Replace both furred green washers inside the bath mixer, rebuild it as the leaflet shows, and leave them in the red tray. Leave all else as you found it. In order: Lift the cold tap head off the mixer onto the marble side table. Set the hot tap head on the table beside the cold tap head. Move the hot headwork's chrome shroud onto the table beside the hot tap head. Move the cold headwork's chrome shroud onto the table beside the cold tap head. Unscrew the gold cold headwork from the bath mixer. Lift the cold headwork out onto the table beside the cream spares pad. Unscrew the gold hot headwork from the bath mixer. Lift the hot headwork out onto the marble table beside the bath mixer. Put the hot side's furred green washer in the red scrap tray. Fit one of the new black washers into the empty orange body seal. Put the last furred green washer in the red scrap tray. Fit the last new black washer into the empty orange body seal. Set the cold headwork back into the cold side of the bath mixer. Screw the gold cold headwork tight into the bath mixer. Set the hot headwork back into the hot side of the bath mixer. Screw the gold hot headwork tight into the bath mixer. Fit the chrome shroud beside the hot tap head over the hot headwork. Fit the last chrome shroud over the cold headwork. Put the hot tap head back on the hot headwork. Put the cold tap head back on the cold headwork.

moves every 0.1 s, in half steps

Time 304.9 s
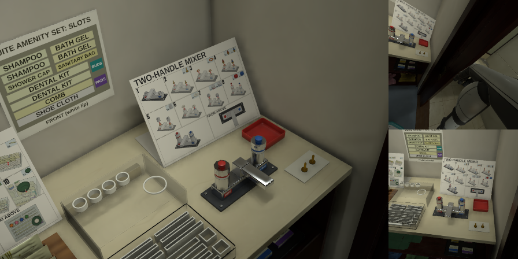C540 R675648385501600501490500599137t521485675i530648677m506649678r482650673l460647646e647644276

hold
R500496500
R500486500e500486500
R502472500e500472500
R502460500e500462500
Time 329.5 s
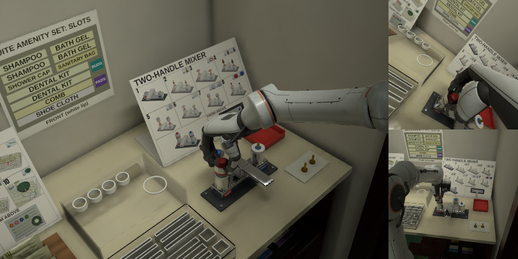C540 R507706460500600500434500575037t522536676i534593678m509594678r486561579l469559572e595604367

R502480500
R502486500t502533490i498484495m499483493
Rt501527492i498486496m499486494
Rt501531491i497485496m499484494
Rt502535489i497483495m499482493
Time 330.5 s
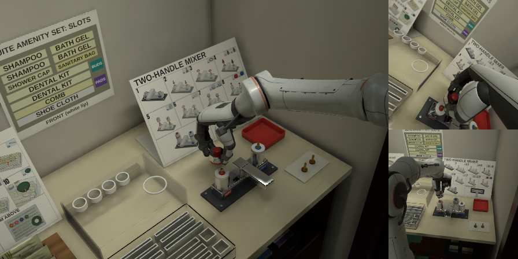C540 R502700466500600500434500575037t521536676i534593678m509594678r486561579l469559572e593604369

R445504574
R444516576
R455532562
R469548544
R482562525
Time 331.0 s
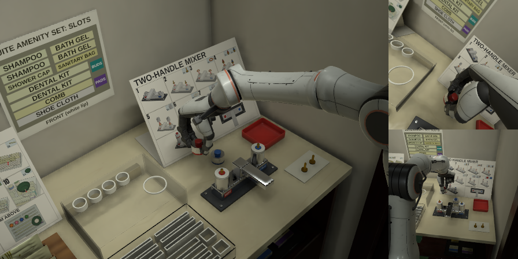C540 R490709483501600498433502575036t521536676i534593678m509594678r486561579l469559572e579611387

R493568511
R500574502
R502572498
R504566498
R502556498
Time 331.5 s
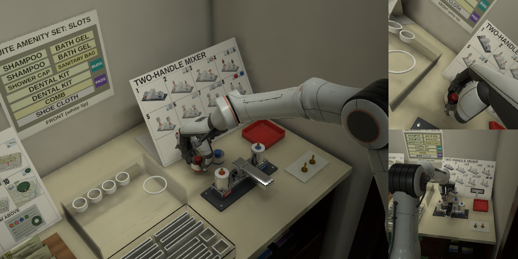C540 R489728484500600499433501575036t521536676i534593678m509594678r486561579l469559572e574615393

R502538498
R502516498
hold
Rt504533490i497484495m499483494
Rt503527492i498487496m500485495
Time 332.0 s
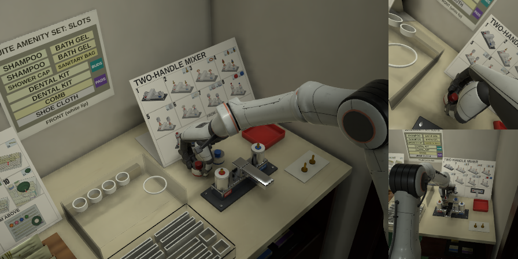C540 R489732484500600500434500575037t521536676i534593678m509594678r486561579l469559572e573616394

R502500500
R502504500
R502508500
R502510498
R502510498
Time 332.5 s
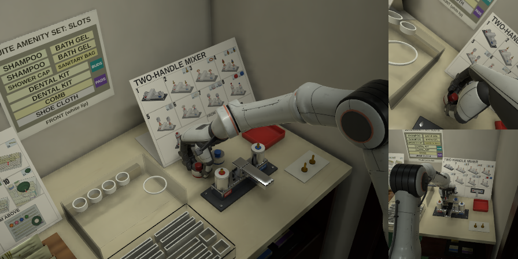C540 R489734484500600500434500575037t521536676i534593678m509595678r486561579l469559572e572617395

R502498500t503529492i497486496m499485494
Rt504532491i497485496m499483494
R502498498
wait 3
Rt502529492i498486496m499485494
Rt501513497i499494498m500493497
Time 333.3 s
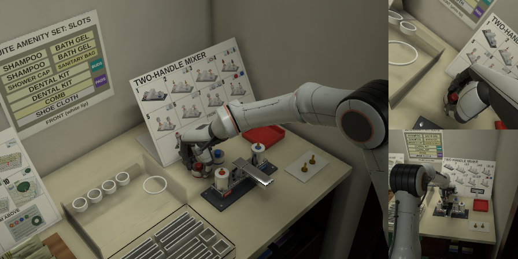C540 R489734484500600500434500575037t522536676i534593678m509594678r486561579l469559572e572616395

Rt500499500i500501500m501500500
Rt500499500m500501500
Rt500499500i500502500m500502500
Rt500499500i500502500m500502500
Rt500497500i500504500m500504500
Rt500494500i500508500m500507500r500498506l501498505
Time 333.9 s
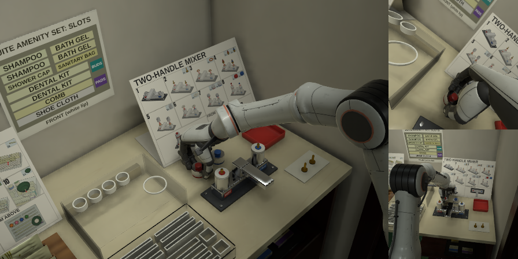C540 R489734484500600500434500575047t522531676i534598678m509599678r486561580l469559572e572616395

Rt500496500r500498505l500498505
Rt500499500r500497509l501497508
Rr500500505l500499505
Rr500501505l500500504
Rt499501500r500499504l501500502
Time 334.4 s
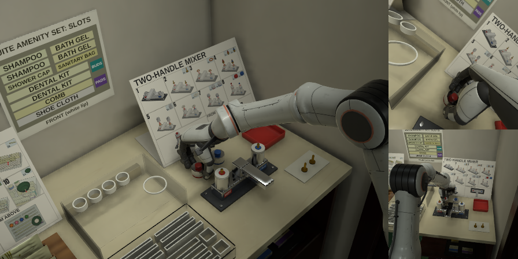C540 R489734484500600500434500575054t522529676i534604678m509604678r486559590l469556582e572616395

Rr500498504l501500502
Rr500499502l501500502
Rr500500501
R502482500l501499501
R502456500
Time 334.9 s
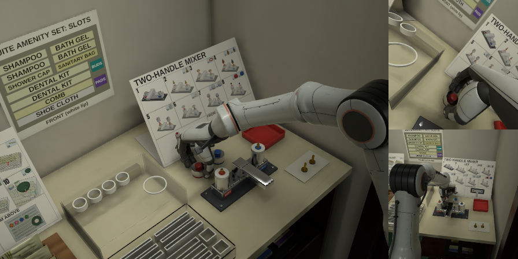C540 R489731484500600500434500575053t521530676i534604678m509604678r486557594l470555584e572616395

R502428500
R502410498
R506400496
R513400487t500499500i500501500m500501500
R530420470
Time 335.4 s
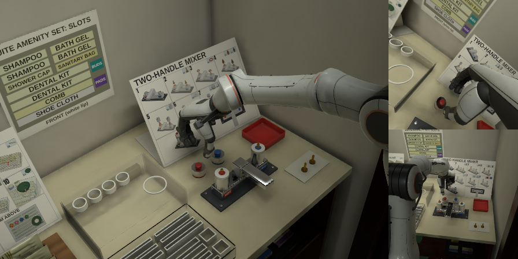C540 R491707482499600500434499575054t521529676i534605678m509605678r486557594l470555584e579611387

R550444448
R565472433
R569490429
R560498439
R547500452
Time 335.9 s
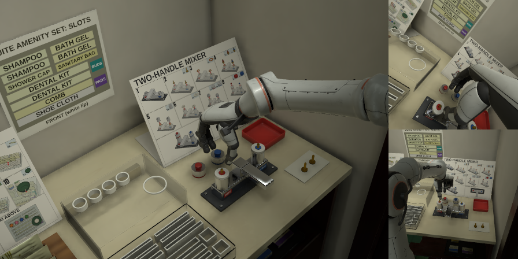C540 R506702465499600501434499575055t521529676i534605678m509605678r486557594l470555584e594604369

R528502472
R513502489
hold
hold
R495520490
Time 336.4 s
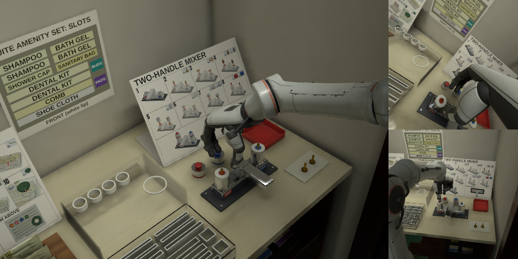C540 R508704462500600500434500575055t521529676i534605678m509605678r486557594l470555584e596604367

R491542483
R491556485
R493554490
R498550494
R502542498
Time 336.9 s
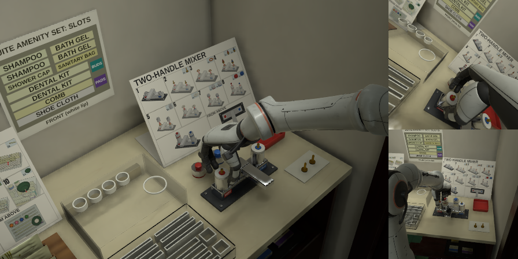C540 R507717460500600499433501575055t521529676i534605678m509605678r486557594l470555584e593604370

R504524498
R502506498
hold
Rt500503500i500497500m500497500
Rt500505500i500495500m500494500
